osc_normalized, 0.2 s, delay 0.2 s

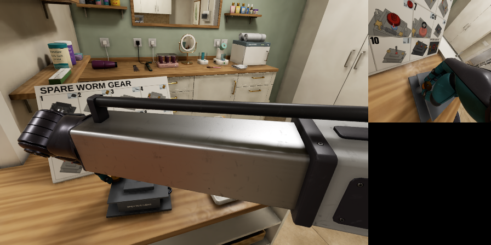R 321 674 908, 0 1 -100, 79 -62 0, 17, tips 15 29 122, 24 61 123, 6 62 122, -8 29 64, -17 31 57. Base. Camera -37 476 1297, 87 3 -50, 6 -100 4

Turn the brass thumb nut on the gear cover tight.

[-0.001, -0.002, 0.000, 0.010, 0.004, -0.027, 0.95, 0.000, 0.000, 0.000, 0.000, 0.000, 0.000, 0.000, 0.000, 0.000, 0.000, 0.000, 0.000, 0.000, 0.000, 0.000, 0.000, 0.000, 0.000]
